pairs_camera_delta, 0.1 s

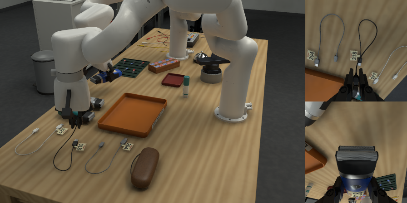R -195 -116 1361, 23 72 66, -69 -36 63, 46. L -241 57 1001, -2 86 51, -100 1 -4, 12. Camera 632, 2 -88 -47

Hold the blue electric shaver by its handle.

R: position x=+8 y=+8 z=-15 rotation rx=-0.5 ry=+8.5 rz=+4.2 grip=-9 | L: position x=+0 y=+0 z=+0 grip=-12
